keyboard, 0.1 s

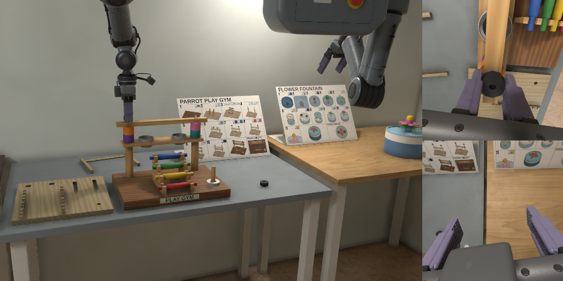R 490 180 1729, -26 87 43, 86 0 52, 94. L -290 352 1497, 0 100 0, 26 0 -97, 31. Base. Camera 615, 1 28 96, 100 -3 0

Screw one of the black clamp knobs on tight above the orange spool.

L> z15
